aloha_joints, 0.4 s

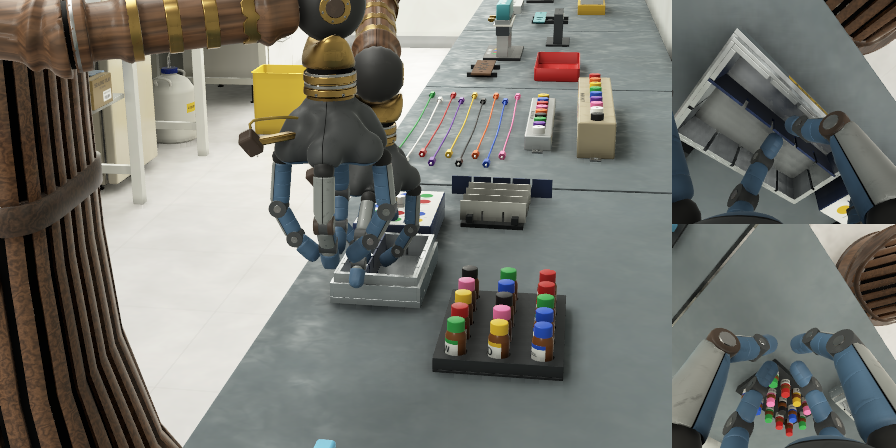R joints 96 49 -104 112 47 -94 -71, 487 -470 193, 0 0 -100, 0 100 0, 29, tips 0 -24 179, 24 0 179, 0 24 178, -24 0 178. L joints 16 51 -110 85 51 -73 78, 493 -75 44, -2 3 -100, -100 8 2, 11, tips 0 15 179, 145 0 158, 0 -16 179, -145 0 158. Torso joints 667. Camera 676 -1697 625, -14 94 -31, 99 14 -2
[0.278, 0.892, -1.919, 1.491, 0.893, -1.278, 1.368, 0.06, 0.000, 0.015, 0.179, 0.145, 0.000, 0.158, 0.000, -0.016, 0.179, -0.145, 0.000, 0.158, 1.683, 0.859, -1.816, 1.957, 0.828, -1.645, -1.235, 0.15, 0.000, -0.024, 0.179, 0.024, 0.000, 0.179, 0.000, 0.024, 0.178, -0.024, 0.000, 0.178, 0.667]

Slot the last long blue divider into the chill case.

[0.365, 0.943, -1.909, 1.625, 0.918, -1.358, 1.447, 0.06, 0.000, 0.015, 0.179, 0.146, 0.000, 0.157, 0.000, -0.015, 0.179, -0.146, 0.000, 0.158, 1.682, 0.859, -1.815, 1.959, 0.828, -1.648, -1.233, 0.15, 0.000, -0.024, 0.179, 0.024, 0.000, 0.179, 0.000, 0.024, 0.179, -0.024, 0.000, 0.179, 0.666]
